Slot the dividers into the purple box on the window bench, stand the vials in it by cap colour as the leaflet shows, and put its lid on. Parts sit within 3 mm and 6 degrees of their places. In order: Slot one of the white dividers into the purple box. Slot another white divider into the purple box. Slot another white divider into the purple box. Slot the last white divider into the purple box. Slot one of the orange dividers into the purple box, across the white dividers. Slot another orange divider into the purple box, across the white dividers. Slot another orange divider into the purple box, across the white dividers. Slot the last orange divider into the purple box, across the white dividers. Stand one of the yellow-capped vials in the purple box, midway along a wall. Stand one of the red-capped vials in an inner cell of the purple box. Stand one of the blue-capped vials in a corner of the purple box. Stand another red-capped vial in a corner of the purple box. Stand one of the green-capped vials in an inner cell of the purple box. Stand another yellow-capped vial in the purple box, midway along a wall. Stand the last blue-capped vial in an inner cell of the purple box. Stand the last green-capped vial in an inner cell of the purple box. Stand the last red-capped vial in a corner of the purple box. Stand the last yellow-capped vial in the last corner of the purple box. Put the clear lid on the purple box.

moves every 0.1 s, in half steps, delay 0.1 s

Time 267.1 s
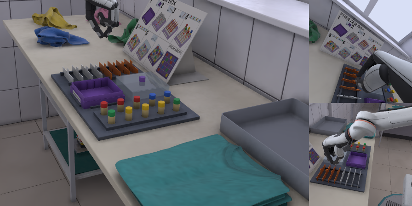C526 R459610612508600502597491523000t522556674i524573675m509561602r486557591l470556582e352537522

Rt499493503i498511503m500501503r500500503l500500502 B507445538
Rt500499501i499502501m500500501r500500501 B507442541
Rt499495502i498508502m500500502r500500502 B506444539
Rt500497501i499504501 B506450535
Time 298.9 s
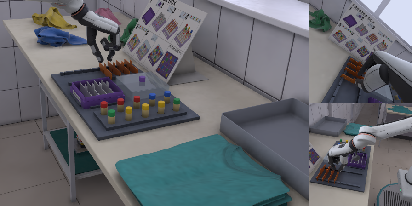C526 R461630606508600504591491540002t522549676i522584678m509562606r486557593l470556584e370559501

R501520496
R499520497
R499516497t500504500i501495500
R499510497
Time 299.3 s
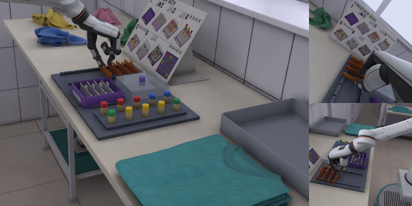C526 R462635606508600504591491541001t522550676i523583678m509562606r486557593l470556584e370559501

R499504497t500504500i501495500
R499500497t499504500i500495500
Rt499504500i500495500
Rt500504500
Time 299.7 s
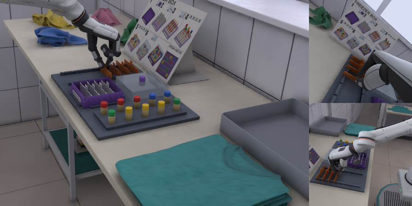C526 R461636606508600504591491541000t521555677i523577679m509562606r486557593l470556584e370559501

Rt500501500
Rt501505498i501494498m500500498r500500499l501500499
Rt501509497i502489496m500499495r500500496l501501496
Rt501512496i502487495
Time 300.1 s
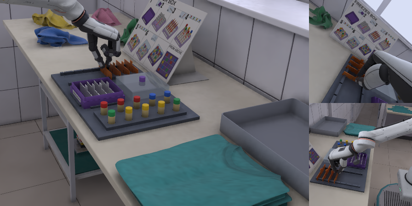C526 R461636606508600504591491541000t521556676i523574678m509561604r486557592l470556583e370559501

R501494498t501512496m500500495r500500496l501501496
R501478498t501513496m500500495r500500496l501501497
R499456497r499500496l500501497
R499432496m500500496r499501496l500500497
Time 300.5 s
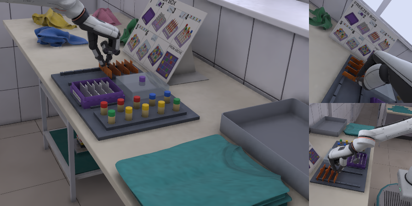C526 R462631606508600504591491541000t521556676i523574678m509561597r486557587l470557578e370559501

R498420493500496500500m500500496r500501496l500501497
R498432482500484500500
R495458471500472500500m500500496r500501496l500501497
R495480466501466498500
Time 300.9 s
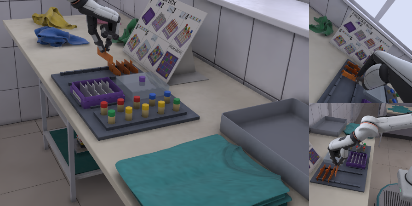C526 R461618603508600504586491551000t521557676i523574678m509561593r486558583l470558575e368558496

R495492465501464498500m500501497r499501497l500501498
R494498462499464497500
R495498460501464498500m500502498r499502499l500501499
R496498463500462500500
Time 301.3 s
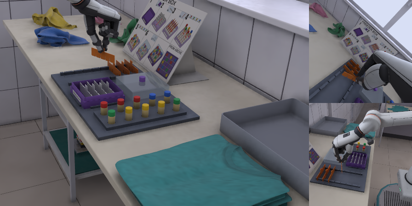C526 R460617596509599506569490572000t521557676i523574678m509563590r486559580l469559573e364556489

R496498463500462500500
R496500463500464500500
R494500462501464498500
R496500463500464500500
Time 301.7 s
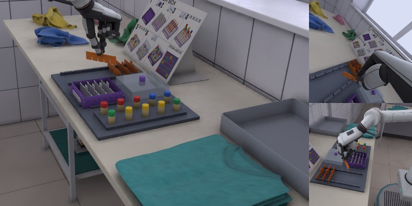C526 R459617588509599508546489588000t521557676i523574678m509564589r485560580l469560572e363556486

R496500463500464500500
R495500465498464499500
R493500464498464499500
R495500465497462501500
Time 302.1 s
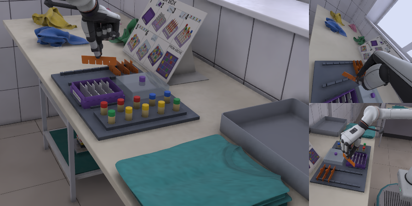C526 R458617582509599509523489597000t521557676i523574678m509564589r485560580l469560572e364556485

R496502463497462501500
R496502463499464502500
R495500465500464500500
R495500465498464499500
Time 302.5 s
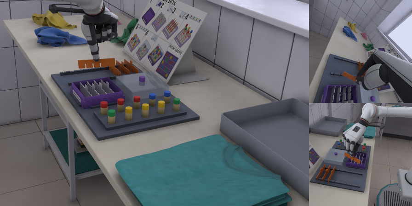C526 R457617574508599512492489599000t521557676i523574678m509564589r485560580l469560572e368557486

R495504465496464501500
R495506466496466501500
R496512469497470501500
R496520473497474501500
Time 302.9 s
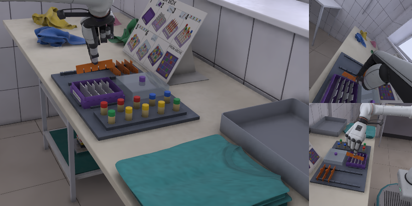C526 R456618567507599513467490594000t521557676i523574678m509564589r485560580l469560572e373558487

R496528480497480503500
R498520489497490503500
hold
hold
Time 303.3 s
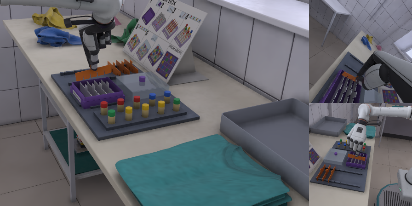C526 R455622564505599512459491591000t521557676i523574678m509564589r485560580l469560572e376558488

hold
hold
R499506497499504502500
R499514497501506503500
R499516497
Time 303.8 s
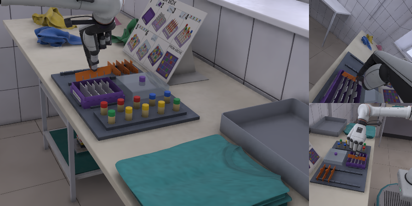C526 R455623564504599512461491591000t521557676i523574678m509564589r485560580l469560572e376558488

R499512497500502500500
R498512499
R496512499
R495508496
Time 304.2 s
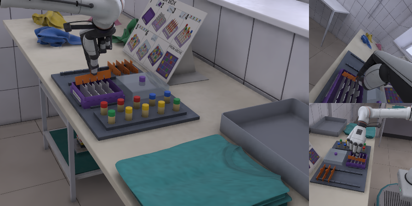C526 R455626564504599512462491592000t521557676i523574678m509564589r485560580l469560572e376558488

R494504494
R497504497499500502500
R500508500498500506500
R504514501496500507500
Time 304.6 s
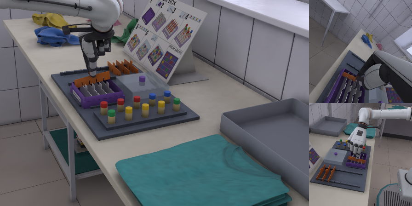C526 R455628564503599511462490592000t521557676i523574678m509564589r485560580l469560572e376559488

R506516502495500509500
R506518502497500508500
R504524501498500506500t502509497i502491497
R501520498t501503499i501497499
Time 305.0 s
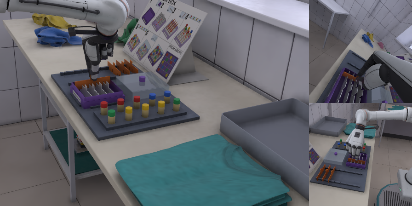C526 R456632565497600509463491592000t521557676i523574678m509564589r485560580l469560572e381560490

R499516497t500499500i500501500
R499506497i499501500
Rt499498500i499502500
Rt500498500i500502500
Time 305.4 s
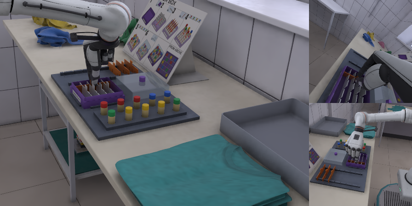C526 R456635564496600508463491592000t521555677i523576678m509564589r485560580l469560572e381560491

Rt500494500i499507500m500499502r500499502l500499502
Rm500500503r501496504l500500504
Rt500497500m500498510r500498508l501498505
Rm500499506r500499506l502497508
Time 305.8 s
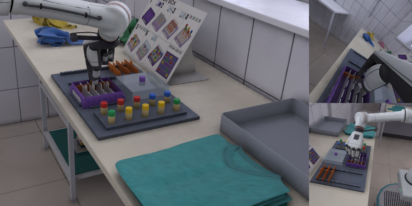C526 R456635564496600508463491592002t521549677i523582678m509563592r486557583l468559575e381560491

Rm500497507r500500504l501497506
R499494497m500498505r500500503l500499502
R500474500m500499505r500500503l500500503
R501452503500504500500r500500503
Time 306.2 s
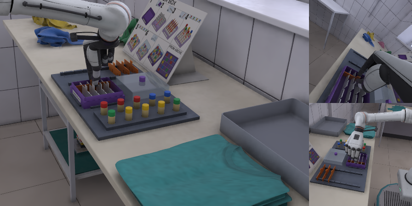C526 R456635564496600508463491592001t521549677i522583678m509560600r486557589l469556581e381560491

R503448516500518500500m500501502r500500503
R507460530500532500500m499501502r500500503l501499501
R509478537500538500500
R510490539501538498500m500501502
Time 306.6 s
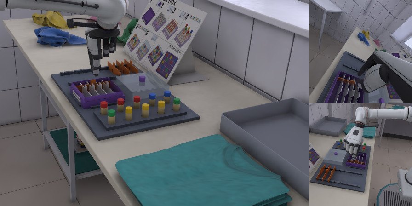C526 R457625569497600508478491597002t521549677i522583678m509561604r486557593l470556584e377559490

R510496539501538498500
R510498539503540499500
R510498539503540497500
R508500539501540496500
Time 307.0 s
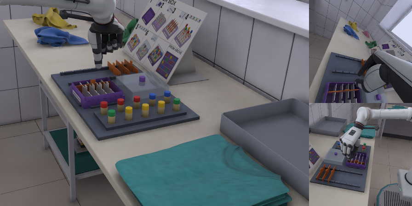C526 R460625577499600508503492600002t521549677i522583678m509562605r486557594l470555584e374558490

R508498539501540496500
R510498539501540496500
R510500539501538498500
R510500539501538498500
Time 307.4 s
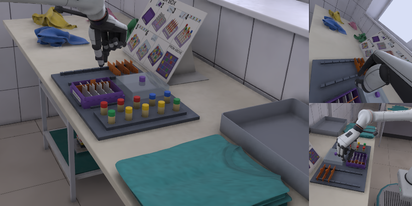C526 R462625585502600508532492594002t521549677i522583678m509562605r486557594l470555584e370557490

R510498539501540496500
R509498541501540496500
R509498541501538496500
R509500541501538498500
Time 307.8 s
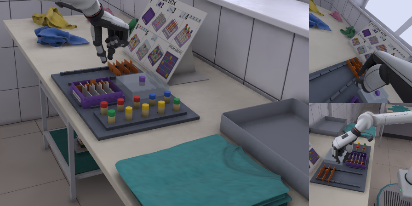C526 R465624595504600507561492579002t521549677i522583678m509562605r486557594l470555584e370558493

R509500541501540498500
R510500539499538496500
R510504539499538496500
R509510537501536498500
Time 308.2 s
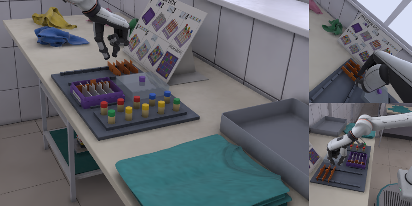C526 R468625604506600505581492558002t521549677i522583678m509562605r486557594l470555584e372560500

R509522530501528498500
R506530521499520497500
R503522510499512497500
R499506502
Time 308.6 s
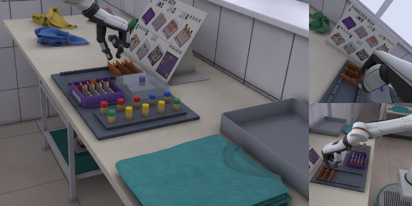C526 R469629610507600504590492542002t521549677i522583678m509562605r486557594l470555584e375562506

hold
hold
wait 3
R499498496
hold
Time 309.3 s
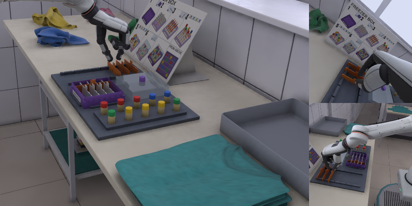C526 R470630610508600504591491541002t521549677i522583678m509562605r486557594l470555584e375562507

hold
hold
R499506497
R497516497
R499522497
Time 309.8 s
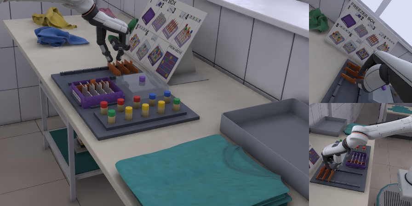C526 R469631610508600504591491541002t521549677i522583678m509562605r486557594l470555584e375562506

R499518497t500503500i500496500
R499514497t501505500i501494500
R499506497t500505500i501494500
Rt500504500i501493500
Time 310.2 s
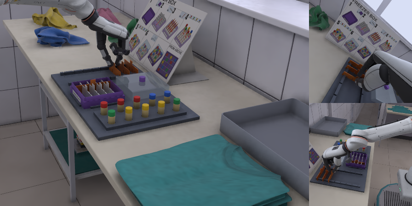C526 R469636610508600504591491541000t521554677i523578679m509562605r486557594l470555584e375562507

R499498496t500504500
Rt500504500
Rt500503499i500495498
Rt501507497i502491497m500500497r500500497l500501498
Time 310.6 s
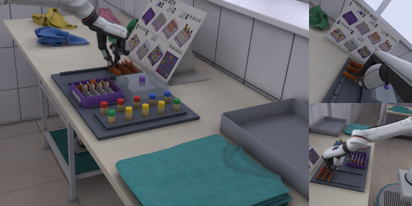C526 R469636610508600504591491541000t521556677i523575679m509562605r486557594l470555584e375562507

Rt501511496i502487495m500499495r500500496l501501496
R499494497t501512496r500500496
R499478497t501512496i502487495m500500495r500500496l501501496
R499456497m500500495r500500496l501501497
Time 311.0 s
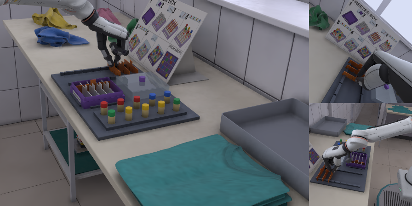C526 R469635610508600504591491541000t521556676i523574678m509561601r486557590l470556581e375562507

R499430497r500501496l501501497
R498418493499496502500m500500496r500501496l500501497
R496432480500484500500m500500496r500501496l500501497
R493458466500472500500
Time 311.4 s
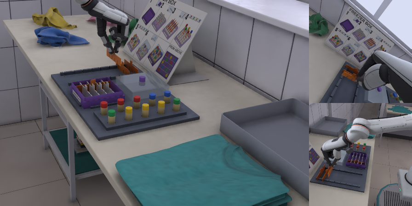C526 R469620609508600504589491545000t521556676i523574678m509561594r486558584l470558576e374561504

R490480456500464500500m500501496r499501496l500501497
R490492454501464498500
R492498455501464498500
R491498452501462498500i502488496m500502498r500502499l500501499
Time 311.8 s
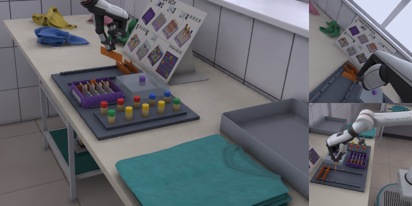C526 R467617601508600505576490564000t521556676i523574678m509562591r486559580l469559573e371559497

R491498452500464500500
R490498454500464500500
R492500455500462500500
R492500455500462500500
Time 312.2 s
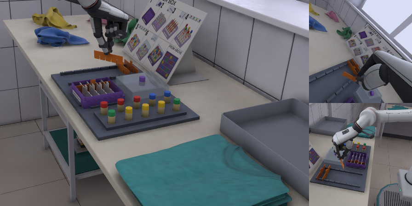C526 R465617590508599507552490585000t521556676i523574678m509564589r486560580l469560573e367557489

R492500455500464500500
R490500454498464499500
R490500454498464499500
R490500456499464502500
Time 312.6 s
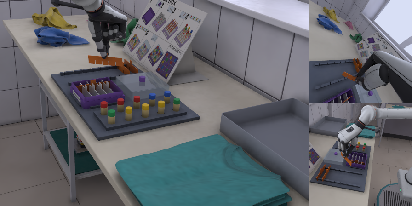C526 R463617582509599508530489595000t521556676i523574678m509564589r486560580l469560573e367557487

R490500456499464502500
R492502455497462501500
R491502457497462501500
R492500455497464501500
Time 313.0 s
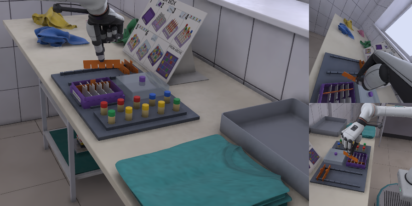C526 R461617573507599510502489599000t521556676i523574678m509564589r486560580l469560573e369557487

R492500455497464501500
R490502456497462501500
R491506459497464501500
R492510461496470501500
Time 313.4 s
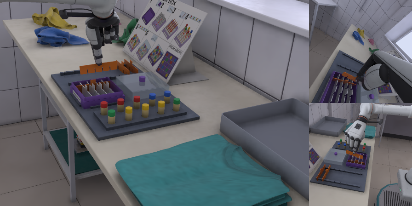C526 R459617565506599512475490596000t521556676i523574678m509564589r486560580l469560573e373558487

R494520468496476501500
R495528477497480503500
R496524486497488503500
hold
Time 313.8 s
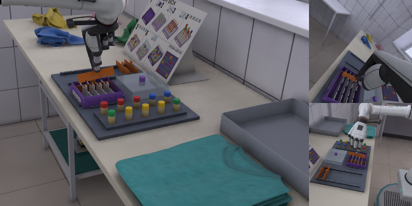C526 R458622559504599512459491591000t521556676i523574678m509564589r486560580l469560573e377559488

hold
hold
hold
hold
hold
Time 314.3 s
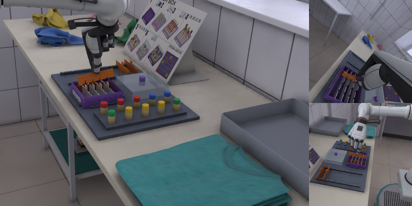C526 R458622559504599511458492591000t521556676i523574678m509564589r486560580l469560573e378559488

R498500499
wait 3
R499504497502504501500
R499508497504508499500
R499512497
